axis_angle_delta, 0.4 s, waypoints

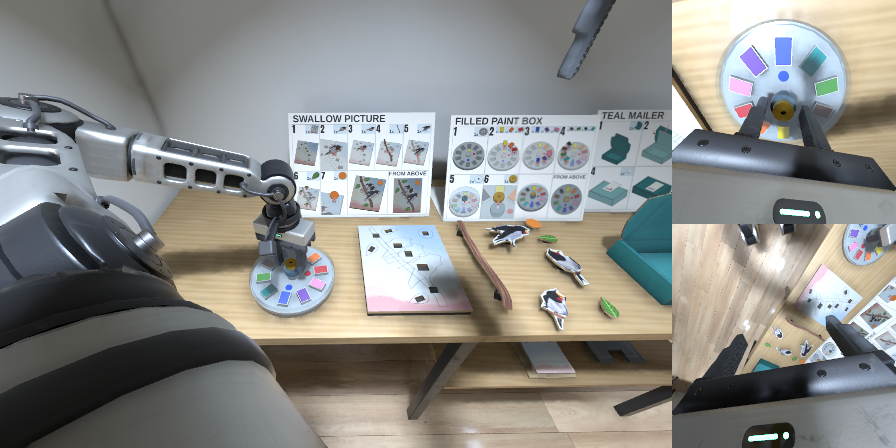R 402 29 475, 0 0 -100, 0 100 0, 110. L 303 395 67, 0 0 -100, -39 92 0, 45. Base. Head 44 41. Camera 100 58 512, 54 52 -66, 70 -72 0

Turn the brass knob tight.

right position: 0.1 0.1 0.0
left position: 0.0 0.0 5.0; rotation: -0.60 -0.66 0.45 0.1
base: 0.0 0.0 0.0
head: -0.1 0.0
